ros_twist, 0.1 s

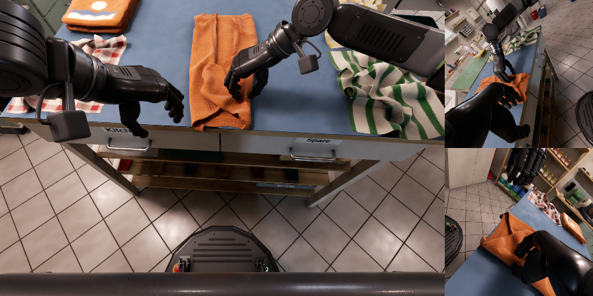R 485 -60 885, 0 0 -100, 4 100 0, 19, tips 15 33 123, 21 66 125, 4 68 125, -12 65 122, -27 67 109. L 339 118 967, 0 0 -100, -58 82 0, 50, tips 15 -14 124, 22 -80 125, 4 -79 126, -13 -79 122, -28 -81 110. Base. Head 0 56. Camera 112 0 1297, 47 0 -88, 0 -100 0

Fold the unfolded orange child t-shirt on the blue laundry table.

right_twist: {linear: {x: 0.000, y: 0.000, z: 0.000}, angular: {x: 0.00, y: 0.00, z: 0.00}}
right_gripper: {position: 0.014}
right_thumb: {thumb_x: 0.000, thumb_y: 0.000, thumb_z: 0.000}
right_index: {index_x: 0.000, index_y: 0.000, index_z: 0.000}
right_middle: {middle_x: 0.000, middle_y: -0.010, middle_z: 0.004}
right_ring: {ring_x: 0.000, ring_y: 0.000, ring_z: 0.000}
right_little: {little_x: 0.000, little_y: 0.000, little_z: 0.000}
left_twist: {linear: {x: 0.000, y: 0.000, z: 0.000}, angular: {x: 0.00, y: 0.00, z: 0.00}}
left_gripper: {position: 0.050}
left_thumb: {thumb_x: 0.000, thumb_y: 0.000, thumb_z: 0.000}
left_index: {index_x: 0.000, index_y: 0.000, index_z: 0.000}
left_middle: {middle_x: 0.000, middle_y: 0.000, middle_z: 0.000}
left_ring: {ring_x: 0.000, ring_y: 0.000, ring_z: 0.000}
left_little: {little_x: 0.000, little_y: 0.000, little_z: 0.000}
cmd_vel: {linear: {x: 0.000, y: 0.000}, angular: {z: 0.00}}
head: {pan: 0.00, tilt: 0.00}
